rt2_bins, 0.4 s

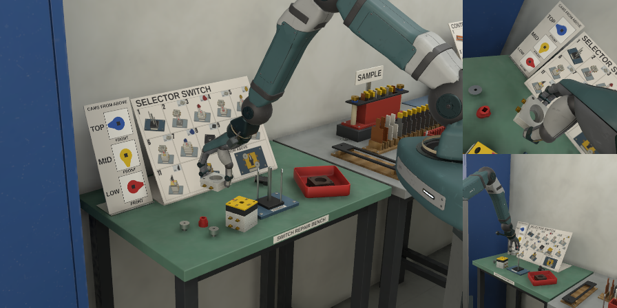R 471 -426 93, 1 0 -100, 67 -74 0, 53, tips 15 12 124, 24 80 125, 6 80 125. Base. Camera 698 1120 757, -16 -92 -36, -99 17 0

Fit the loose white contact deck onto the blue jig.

0 71 126 162 130 129 106 153 128 128 128 128 128 128 128 128 128 128 128 128
